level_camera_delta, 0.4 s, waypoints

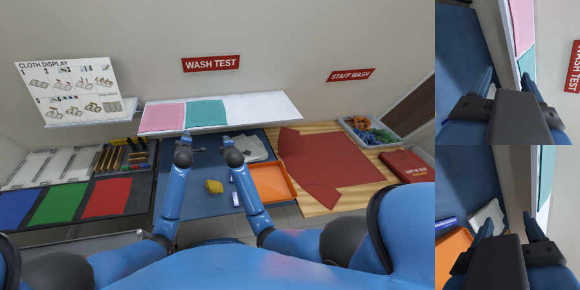R 44 628 501, -12 56 82, -8 -83 56, 66. L -173 589 505, -17 45 88, 33 -81 48, 65. Base. Head -6 52. Camera 1761, 0 79 62, 100 0 0

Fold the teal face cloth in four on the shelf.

R503467544500505499503 L513503518491487460504 B500500500 E500500
